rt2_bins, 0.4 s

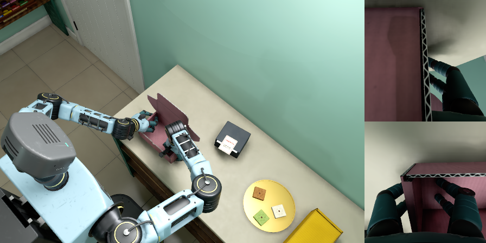R 459 -50 18, 0 0 -100, 2 100 0, 40, tips 18 -28 131, 19 28 131, -19 28 131, -19 -28 131. L 496 141 36, 74 4 -67, 0 100 5, 4, tips 18 4 129, 19 -16 128, -19 -14 129, -19 5 129. Base. Camera 104 -404 1270, 34 31 -89, 68 -74 1

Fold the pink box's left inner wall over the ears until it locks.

0 128 128 128 128 128 128 145 128 128 128 128 128 128 128 129 129 128 128 128 128 128 120 134 128 128 255 128 135 134 128 117 134 128 118 136 128 138 136 128 128 128
